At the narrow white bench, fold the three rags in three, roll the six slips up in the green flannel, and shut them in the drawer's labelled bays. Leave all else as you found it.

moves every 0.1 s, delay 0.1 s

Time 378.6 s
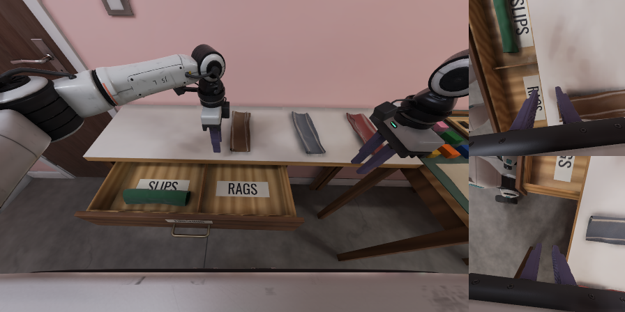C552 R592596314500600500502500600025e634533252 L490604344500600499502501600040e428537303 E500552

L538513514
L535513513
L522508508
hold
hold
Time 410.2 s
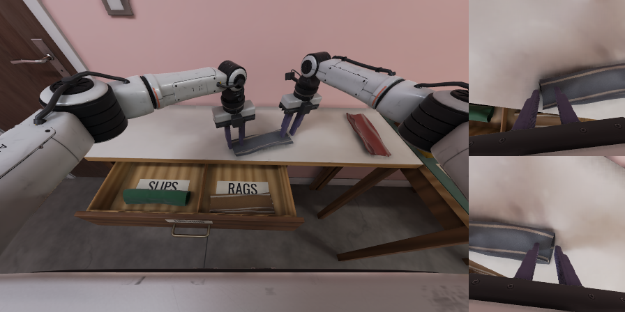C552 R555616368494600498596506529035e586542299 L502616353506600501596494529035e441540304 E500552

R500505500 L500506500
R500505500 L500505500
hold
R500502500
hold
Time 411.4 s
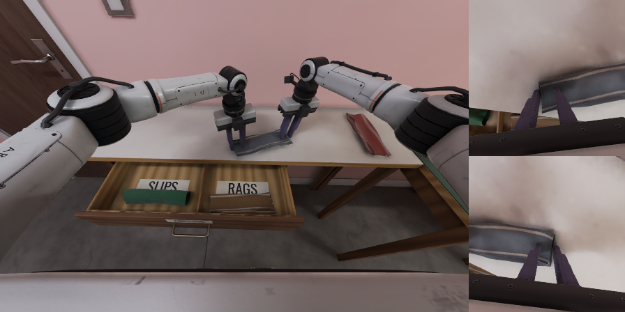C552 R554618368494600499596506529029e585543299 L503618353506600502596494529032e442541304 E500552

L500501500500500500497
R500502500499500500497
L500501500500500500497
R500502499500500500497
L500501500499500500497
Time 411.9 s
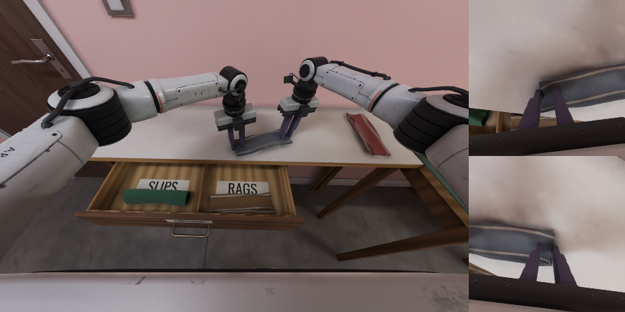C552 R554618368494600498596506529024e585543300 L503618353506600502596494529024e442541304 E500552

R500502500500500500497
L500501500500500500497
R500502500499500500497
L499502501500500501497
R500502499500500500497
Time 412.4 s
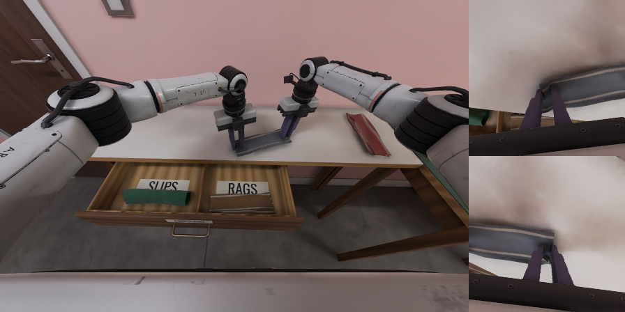C552 R554618368494600498596506529018e585543299 L504618353506600502596493529019e442541304 E500552

L500501500500500500497
R500503500500500499497
L500502501500499500497
R500503500500500500497
L500502500500500500497
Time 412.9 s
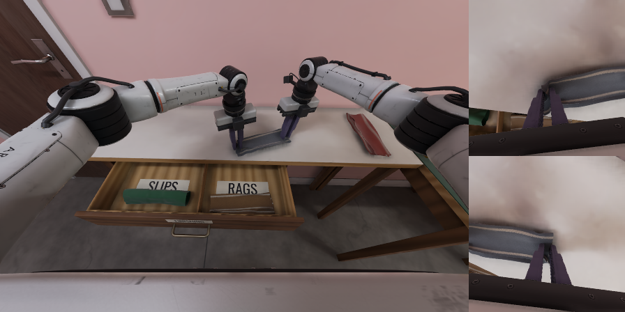C552 R554618368494600498596506529014e585543300 L504618353506600502595494529013e443541304 E500552

R500503500499500500497
L499502500500500500497
R500503500500500500497
L499502500499500501497
hold
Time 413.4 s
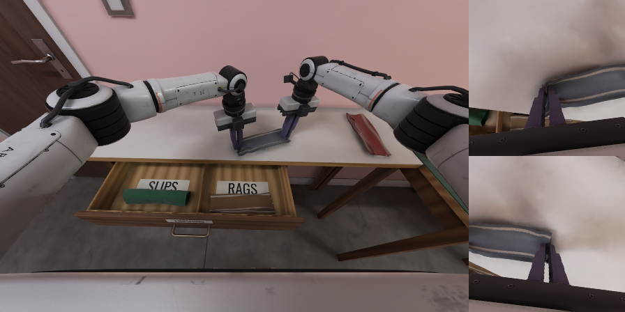C552 R553617368494600498595506529008e585543300 L504617353507600502595493529004e443540304 E500552

hold
R501502500500500499497 L499501500
R501499500 L499498500
R502497500 L499496500
R502495500 L499494500
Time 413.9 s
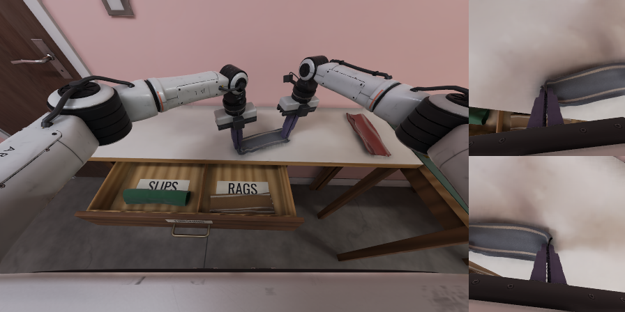C552 R553616367494600498595506529004e586542299 L504616353506600502595494529004e443540304 E500552

R501492499 L498492500
R500491498500501500500 L497491499500501500500
R500490498 L497490499
R500490497500502499500 L497491499500501500500
R499491495500502499500 L496491498500502501500
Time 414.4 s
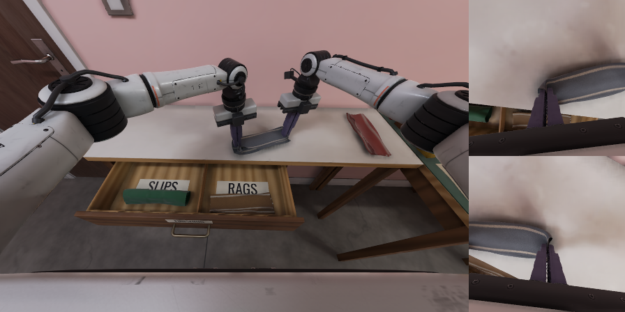C552 R552612366494600498596507528004e587540299 L503612353506600502596493528004e441537304 E500552

R499492494500502500500 L496492497500502501500
R499491493500503500500 L496492496500502500500
R499492493500503499500 L496493496500502500500
R499495496e504493498 L497495498
R501498499
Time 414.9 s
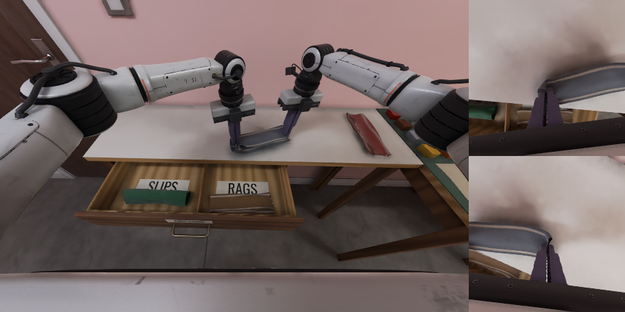C552 R551609363494600499597506525004e590539298 L501608351506600502597494524004e438535304 E500552

hold
hold
hold
hold
R498498494500502500500 L496499495500501500500
R496496488500503500500 L493497490500503500500
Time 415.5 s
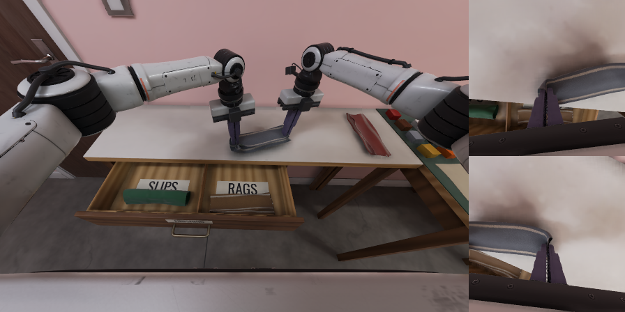C552 R551608362494600498597506524004e591538297 L501608351506600502597494524004e436535304 E500552

R495494485500503500500 L492495489500503500500
R495494485500503500500 L492495490499503501500
R495495485500503500500 L492496490499502501500
R496496484500503499500 L493496489500502500500
R495497482500503499500 L492497487500503500500
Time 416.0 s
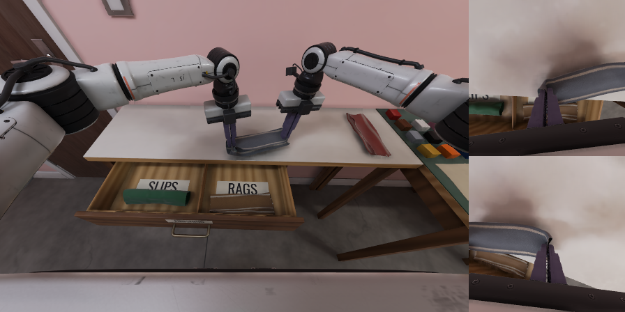C552 R548606355494600499598507519004e596537295 L498605345506600501598494519004e431534303 E500552

R494498480500503500500 L491499485500504501500
R493499478499503500500 L491500484499504501500
R494499477499504500500 L491499484499503500500
R494499478500504499500 L491499484500503500500
R493499478500504499500 L491499484500503501500
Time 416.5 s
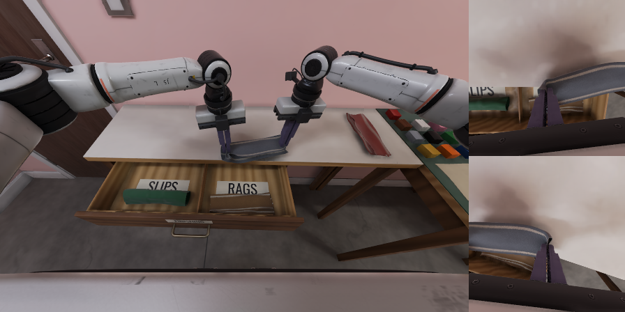C552 R544605343494600500599506513004e603537291 L493604337507600501599493513004e421533301 E500552

R493501477499504500500e508496495 L491501484499503501500
R494503476499504500500e507499495 L491503483499504500500
R494504476499503500500e507501495 L492504482499504500500
R494504476500503500500 L491504483500503501500
R494505475500504499500 L491505483500503501500
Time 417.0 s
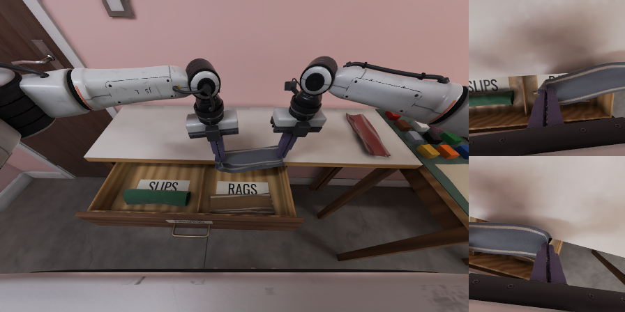C552 R540606332493600500600507507004e606537289 L489606328507600501600493506004e415533300 E500552

R493504476499504499500 L492504483500503500500
R494510475499504500500 L492510481499503500500
R495515474500504500500 L493515481499504500500
R495518473500504499500 L494517481500504501500
R495519474499503499500 L494519481500503501500
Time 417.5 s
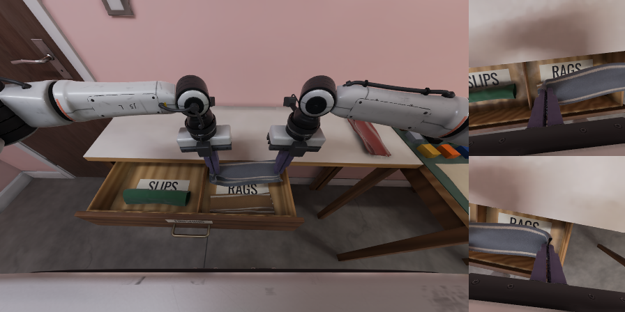C552 R535611317493600501600507500004e609540287 L484611317507600500600493499004e407536297 E500552

R497522480 L495523484
R499526487500501500500 L497527488e497511498
R499529489 L498528490e499509499
R499529490 L497528491e501512499
R500529493 L498529494
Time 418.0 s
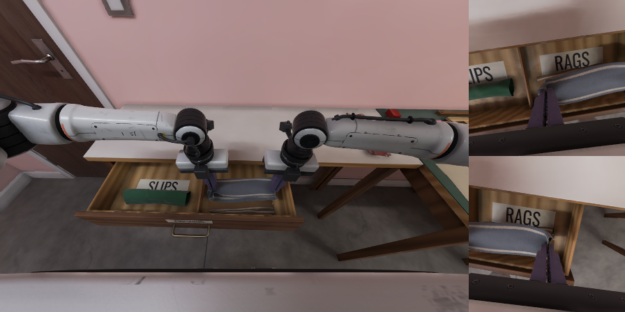C552 R533625308494600500600506498004e609547286 L482624310506600500600494497004e406542295 E500552

R501529497 L499529498
R501529498e496511500 L499529500
R501528499e496508501 L500528500
R502521499e497508500 L500521500
R502513499 L500513500
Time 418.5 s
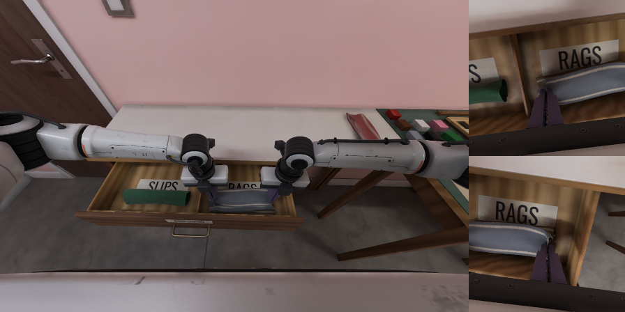C552 R533640307494600500600506498004e607553285 L482639308506600499600494498004e408550295 E500552

R502510500 L499510501
R502510500 L499510501
R502510500 L499510501
R502509500 L499509501
R501506499 L499506501
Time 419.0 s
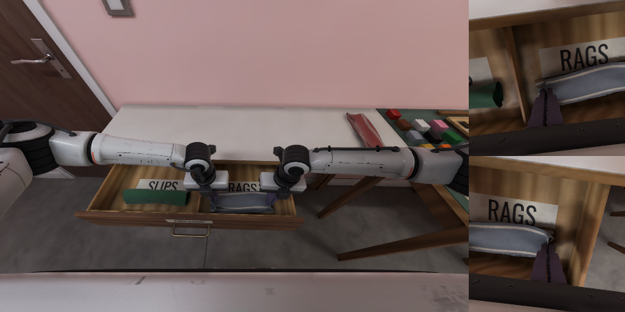C552 R533645307493600500600507498004e607556285 L482645308507600500600493497004e408552295 E500552

hold
hold
R502500500
R502501500500500499508 L499500500500500500509
R502502500 L499502500
R502504500 L499504501
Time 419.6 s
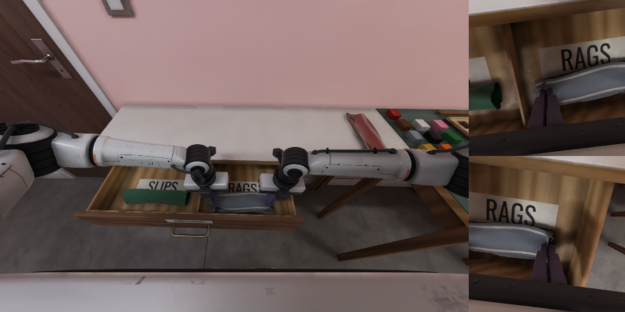C552 R533646307493600501600507498004e606556285 L482646308507600500600493497004e408553295 E500552

L499503501500500501500
L501501501500500500497
hold
hold
R501499500 L499498500
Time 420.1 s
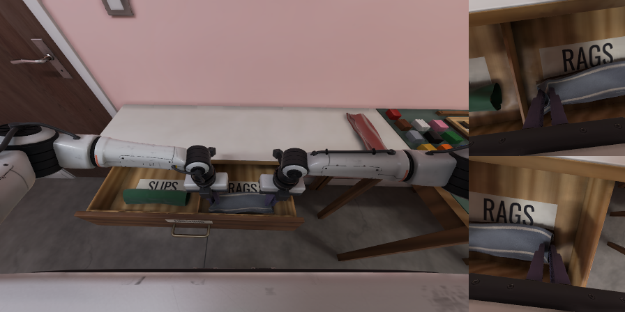C552 R534647307494600500600506498012e606556285 L482647308506600500600494497009e408553294 E500552

R502498500 L497498500500500500503
R503499500 L497499500
R504501500 L496501500
R505502499 L495502501
R506501499 L495501500
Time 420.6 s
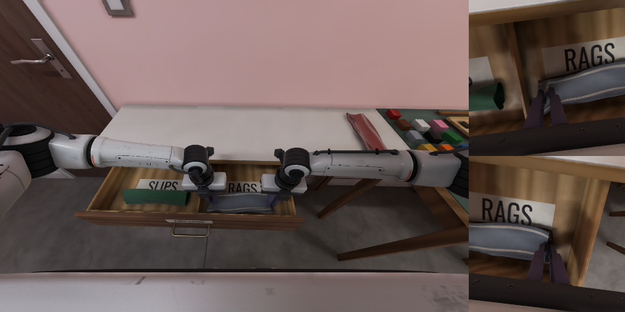C552 R536647306494600500600506498012e608556284 L480647308506600500600493498012e407553294 E500552

R507500500 L495500500
R507500500 L494500500
R506500500 L494500501
R506500500 L494499501
R504497499 L496497500
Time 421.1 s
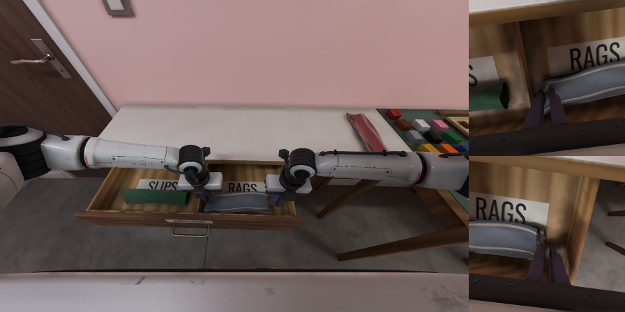C552 R539647306494600501600506498012e610555282 L477646309507600500600493497012e404552293 E500552

R502493499 L498494500
R502492500 L498492500
R502491501 L498490500
R501485501 L499484501
R500478501 L500478501
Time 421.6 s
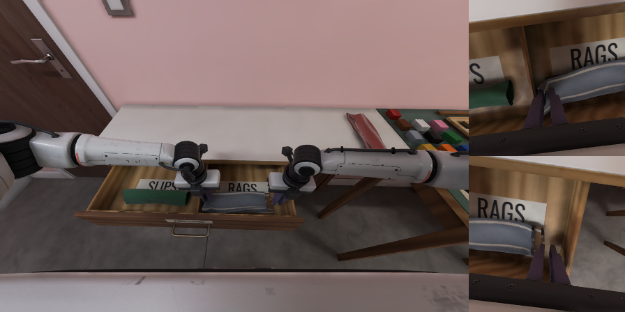C552 R540643306494600501600506498012e612554281 L476642309507600500600493498012e403550292 E500552

R500475502 L500476501
R500476502e502486502 L500477502
R500485501 L500485501
hold
hold
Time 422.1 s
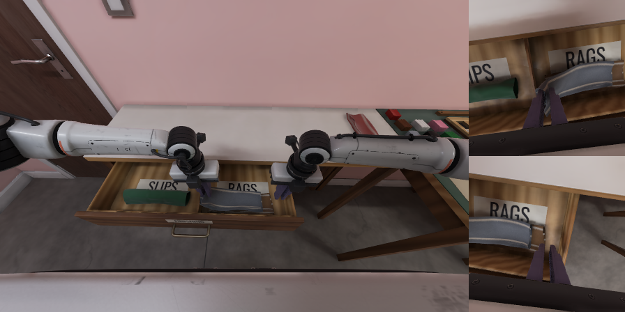C552 R540632307494600501600506498012e613548281 L476632309506600500600494497012e401545292 E500552

hold
hold
R486507501499500499497 L500503500
R473513502499500498500 L499505500
R468516503500500498500 L498506501
R470515503501500498500 L498505501
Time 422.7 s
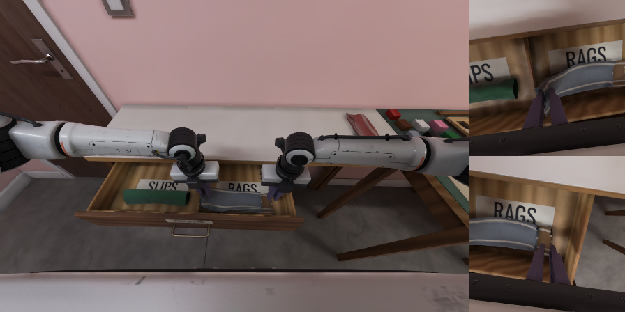C552 R531637308497600499600503498008e604552288 L475634309506600499600494498012e401546292 E500552

R478515501501500498497 L499504501
R486515501 L500504501
R490514502500500499500 L500505500
R491514502500500499500 L500504500
R494510501 L499503500
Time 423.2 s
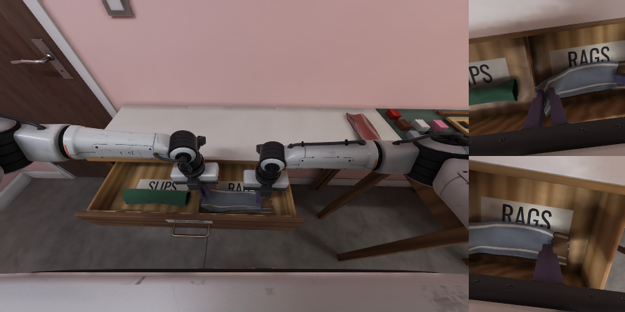C552 R522645309500600500600500498000e593558292 L475636310506600500600494497012e401547292 E500552

R498506500 L499502500
R500505500
R499506500 L500502500
R499506500
R500505500e497498502 L500501500
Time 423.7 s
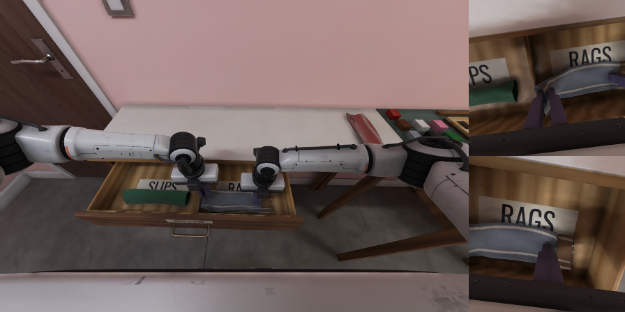C552 R522648309500600500600500498000e592560292 L475637310506600499600494497012e401547292 E500552

Re498497502
hold
hold
R501501500 L500501500500500500526
R503501499 L501501500
R504501499 L502501500
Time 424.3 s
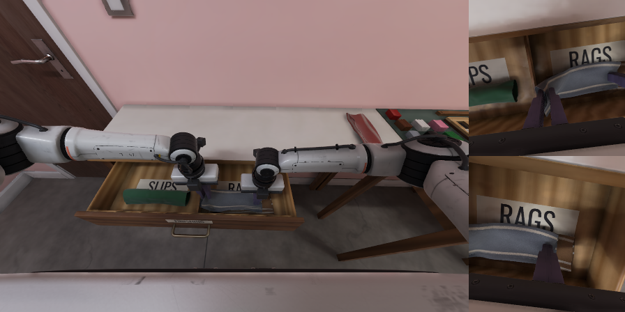C552 R522649309500600500600500498000e592559292 L475637310506600500600494497012e401548292 E500552

R504501499 L502500500
R505501499 L503500500
R507501499 L504500500
R508500499 L504501500
R508500499 L504501500
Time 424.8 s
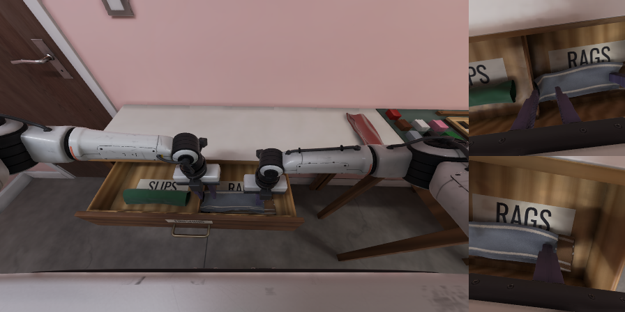C552 R524649308500600500600500498000e594559292 L476638310506600500600494498038e402548293 E500552

R507501499 L504500500
R507501499 L504500500
R508500499 L503499500
R508500499 L503499500
R507501499 L503499500
